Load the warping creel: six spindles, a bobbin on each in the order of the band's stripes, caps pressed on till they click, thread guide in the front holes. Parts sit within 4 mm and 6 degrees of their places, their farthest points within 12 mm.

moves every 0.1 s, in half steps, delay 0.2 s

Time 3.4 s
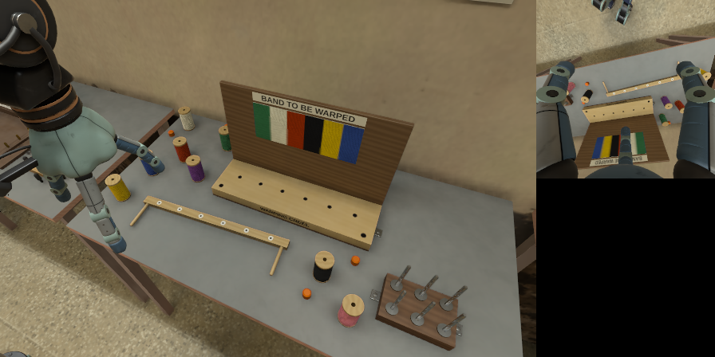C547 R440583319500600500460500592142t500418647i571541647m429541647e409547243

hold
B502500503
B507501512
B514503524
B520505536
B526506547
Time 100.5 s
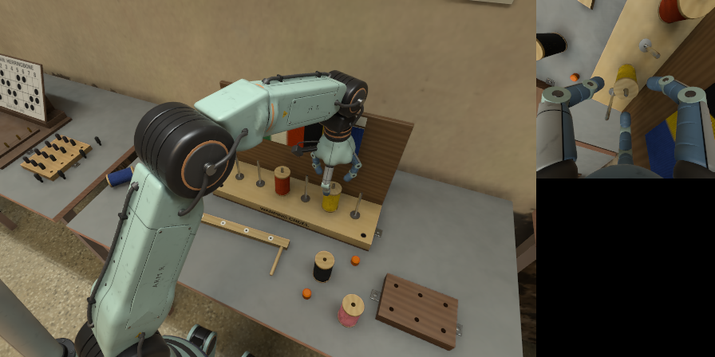C547 R531640382505600497532501595068t500458646i536521646m464521646e468562324

R409454508486468487500
R407462508486468487500
R402466511486468487500
R402472513486470489500
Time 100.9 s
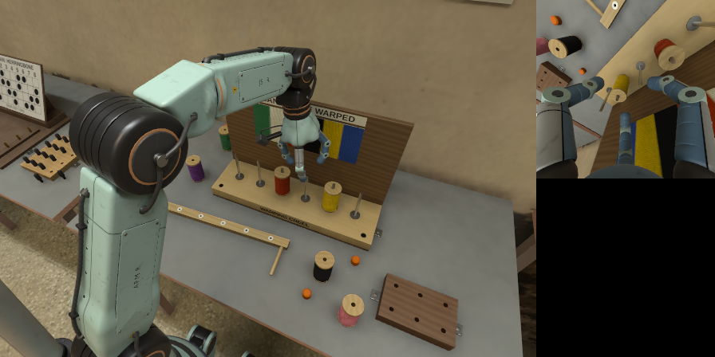C547 R512630383518598490510509599068t500458646i536521646m464521646e454555318

R402476513486470489500
R402480513486470487500
R397486514486470487500
R397490516486468487500
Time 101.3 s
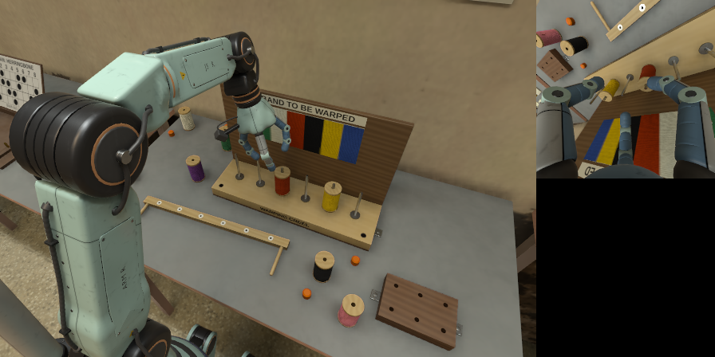C547 R491625385530594485489519597068t500458646i536521646m464521646e446552314

R399494514488470489500
R397496514486470489500
R399500516486468489500
R401504517486468487500
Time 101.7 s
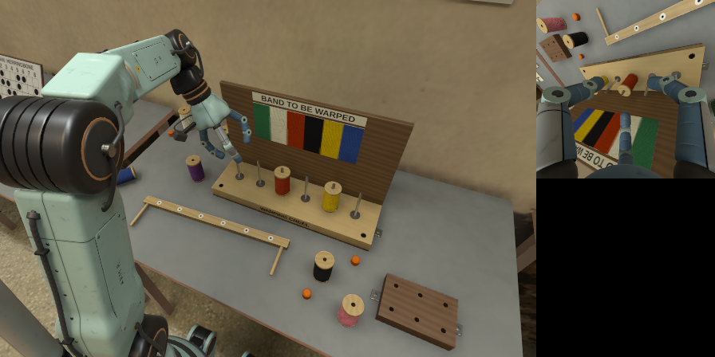C547 R469623388543589485469531590068t500458646i536521646m464521646e441551314

R399508516486470487500
R401510515488470489500
R399514516488470489500
R401518517486470487500
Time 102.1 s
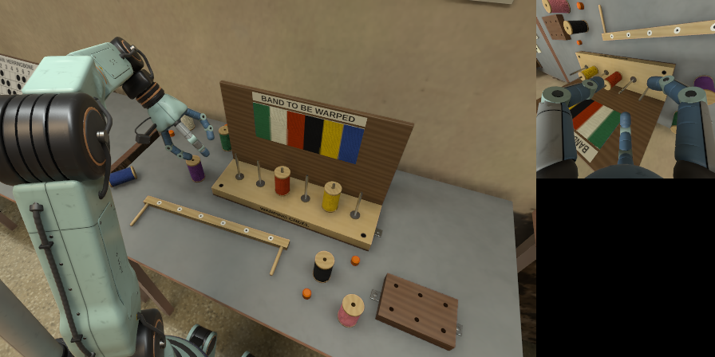C547 R448624392555583488453543577068t500458646i536521646m464521646e435553319

R401520517486468487500
R403522517486468487500
R403526515488470487500
R403530515488470487500
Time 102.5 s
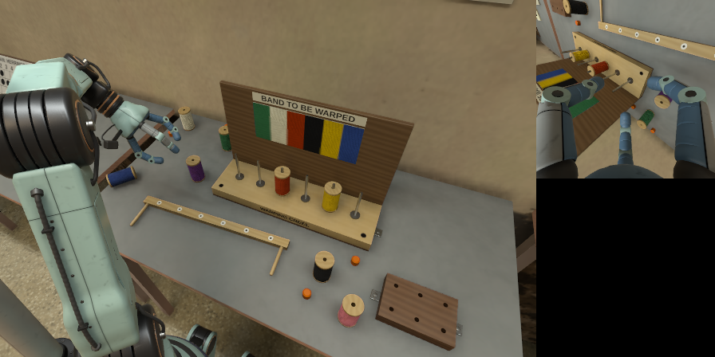C547 R427627396565575494442555559068t500458646i536521646m464521646e425557327

R403532517486468487500
R405536517486468487500
R409540516486470487500
R409542516486470487500
